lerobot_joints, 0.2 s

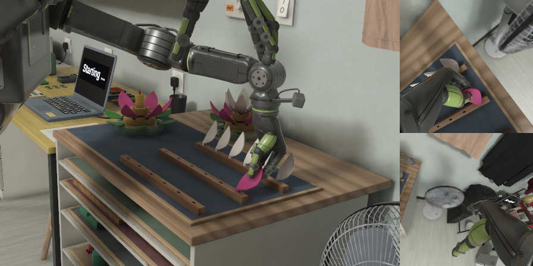R joints 79 79 -42 114 -98 94 -149, 422 -380 386, 0 -1 -100, 100 0 0, 96, tips 15 -12 123, 21 106 124, 4 106 125, -13 107 122, -28 104 102. L joints 69 3 -72 46 62 -86 70, 560 13 56, -50 -29 -82, -71 -40 58, 0, tips 15 -38 124, 24 -53 126, 6 -52 126, -10 -40 66, -22 -39 60. Torso joints 454. Base. Camera 334 -1086 493, 9 95 -29, 100 -8 4
{"right_j1.pos": 79.3, "right_j2.pos": 78.8, "right_j3.pos": -42.4, "right_j4.pos": 114.2, "right_j5.pos": -97.8, "right_j6.pos": 93.8, "right_j7.pos": -148.7, "right_grip.pos": 100, "right_thumb_x.pos": 14.9, "right_thumb_y.pos": -12.0, "right_thumb_z.pos": 123.1, "right_index_x.pos": 21.1, "right_index_y.pos": 105.6, "right_index_z.pos": 124.2, "right_middle_x.pos": 3.9, "right_middle_y.pos": 106.3, "right_middle_z.pos": 125.3, "right_ring_x.pos": -12.5, "right_ring_y.pos": 106.7, "right_ring_z.pos": 121.6, "right_little_x.pos": -28.2, "right_little_y.pos": 104.4, "right_little_z.pos": 102.2, "left_j1.pos": 68.9, "left_j2.pos": 3.0, "left_j3.pos": -72.1, "left_j4.pos": 45.7, "left_j5.pos": 61.9, "left_j6.pos": -85.6, "left_j7.pos": 69.8, "left_grip.pos": 0, "left_thumb_x.pos": 14.8, "left_thumb_y.pos": -38.0, "left_thumb_z.pos": 124.5, "left_index_x.pos": 23.9, "left_index_y.pos": -53.2, "left_index_z.pos": 125.5, "left_middle_x.pos": 6.5, "left_middle_y.pos": -52.5, "left_middle_z.pos": 126.0, "left_ring_x.pos": -10.0, "left_ring_y.pos": -40.3, "left_ring_z.pos": 65.8, "left_little_x.pos": -21.7, "left_little_y.pos": -39.2, "left_little_z.pos": 59.8, "t1.pos": 454.4, "forward.pos": 0.0, "left.pos": 0.0, "turn_left.pos": 0.0}

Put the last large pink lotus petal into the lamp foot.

{"right_j1.pos": 79.3, "right_j2.pos": 78.8, "right_j3.pos": -42.4, "right_j4.pos": 114.2, "right_j5.pos": -97.8, "right_j6.pos": 93.7, "right_j7.pos": -148.8, "right_grip.pos": 100, "right_thumb_x.pos": 14.9, "right_thumb_y.pos": -12.0, "right_thumb_z.pos": 123.1, "right_index_x.pos": 21.1, "right_index_y.pos": 105.6, "right_index_z.pos": 124.3, "right_middle_x.pos": 3.9, "right_middle_y.pos": 106.3, "right_middle_z.pos": 125.3, "right_ring_x.pos": -12.6, "right_ring_y.pos": 106.7, "right_ring_z.pos": 121.6, "right_little_x.pos": -28.2, "right_little_y.pos": 104.3, "right_little_z.pos": 102.2, "left_j1.pos": 68.9, "left_j2.pos": 2.9, "left_j3.pos": -72.0, "left_j4.pos": 45.7, "left_j5.pos": 61.9, "left_j6.pos": -85.7, "left_j7.pos": 69.9, "left_grip.pos": 0, "left_thumb_x.pos": 15.8, "left_thumb_y.pos": -44.0, "left_thumb_z.pos": 122.0, "left_index_x.pos": 23.7, "left_index_y.pos": -51.1, "left_index_z.pos": 125.3, "left_middle_x.pos": 6.0, "left_middle_y.pos": -49.0, "left_middle_z.pos": 124.0, "left_ring_x.pos": -10.1, "left_ring_y.pos": -40.4, "left_ring_z.pos": 65.6, "left_little_x.pos": -21.1, "left_little_y.pos": -39.2, "left_little_z.pos": 58.8, "t1.pos": 454.3, "forward.pos": -0.1, "left.pos": 0.0, "turn_left.pos": 0.0}
